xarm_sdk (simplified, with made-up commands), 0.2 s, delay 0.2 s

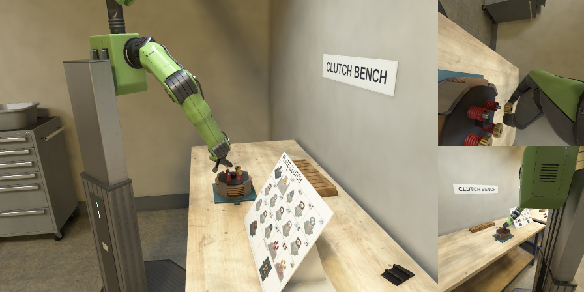R 260 -394 130, 76 -4 -65, 6 100 0, 10, tips 14 30 125, 16 66 126, 6 44 66, -10 42 59. Base. Camera -692 -1261 646, 69 66 -32, 68 -73 -5
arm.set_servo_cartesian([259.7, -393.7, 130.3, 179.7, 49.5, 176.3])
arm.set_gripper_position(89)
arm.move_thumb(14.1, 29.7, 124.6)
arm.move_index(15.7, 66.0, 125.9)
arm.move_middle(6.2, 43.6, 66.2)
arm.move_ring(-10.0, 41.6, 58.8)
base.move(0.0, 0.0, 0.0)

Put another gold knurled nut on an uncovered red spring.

arm.set_servo_cartesian([259.0, -394.2, 125.0, 179.4, 48.6, 173.4])
arm.set_gripper_position(5)
arm.move_thumb(14.7, 35.8, 123.3)
arm.move_index(16.4, 59.2, 124.5)
arm.move_middle(6.2, 43.7, 66.4)
arm.move_ring(-10.0, 41.6, 58.9)
base.move(0.2, 0.0, 0.0)
